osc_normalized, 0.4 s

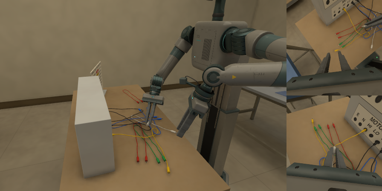R 516 97 102, 37 44 -82, 77 -64 0, 12. L 496 412 245, 29 -18 -94, -50 -86 1, 34. Base. Camera 826 902 646, -30 -87 -40, -95 32 1

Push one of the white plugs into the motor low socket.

[0.167, -0.063, 0.039, -0.002, 0.005, -0.447, 1.00, 0.000, 0.000, 0.000, 0.000, 0.000, 0.000, 0.47, 0.000, 0.000, 0.000]
